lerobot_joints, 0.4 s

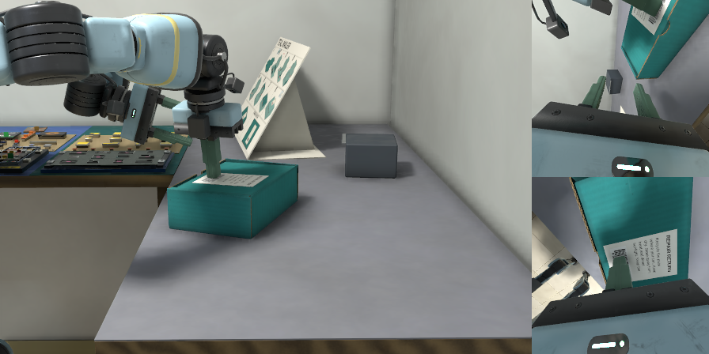R joints 132 11 -103 73 104 -72 -7, 599 -8 82, 7 16 -98, 92 -40 0, 0. L joints 120 36 -102 132 9 -92 3, 551 112 138, 95 -4 -32, -31 13 -94, 50. Torso joints 337. Base. Camera 652 -1199 383, 3 97 -26, 100 -4 0
{"right_j1.pos": 132.0, "right_j2.pos": 11.4, "right_j3.pos": -103.3, "right_j4.pos": 72.7, "right_j5.pos": 104.1, "right_j6.pos": -72.5, "right_j7.pos": -7.3, "right_grip.pos": 0, "left_j1.pos": 120.3, "left_j2.pos": 36.1, "left_j3.pos": -102.0, "left_j4.pos": 132.2, "left_j5.pos": 9.3, "left_j6.pos": -91.5, "left_j7.pos": 2.8, "left_grip.pos": 45, "t1.pos": 337.3, "forward.pos": 0.0, "left.pos": 0.0, "turn_left.pos": 0.0}

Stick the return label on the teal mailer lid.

{"right_j1.pos": 131.6, "right_j2.pos": 11.3, "right_j3.pos": -103.4, "right_j4.pos": 72.5, "right_j5.pos": 104.2, "right_j6.pos": -72.4, "right_j7.pos": -7.5, "right_grip.pos": 0, "left_j1.pos": 120.4, "left_j2.pos": 36.1, "left_j3.pos": -101.9, "left_j4.pos": 131.8, "left_j5.pos": 9.4, "left_j6.pos": -91.2, "left_j7.pos": 2.7, "left_grip.pos": 45, "t1.pos": 337.1, "forward.pos": 0.0, "left.pos": 0.0, "turn_left.pos": 0.0}
